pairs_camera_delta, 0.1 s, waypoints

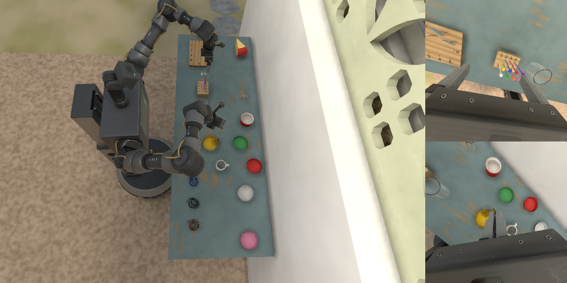R 40 -93 1275, 37 14 92, 83 40 -39, 3. L -32 -496 1504, -7 38 92, 9 92 -37, 110. Base. Camera 2248, 7 -38 -92

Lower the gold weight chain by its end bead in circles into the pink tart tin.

R: position x=+1 y=-3 z=-7 rotation rx=+0.0 ry=-0.3 rz=+0.4 grip=+1 | L: position x=+0 y=+0 z=+0 | base forward=+0 left=+0 turn_left=+0.0
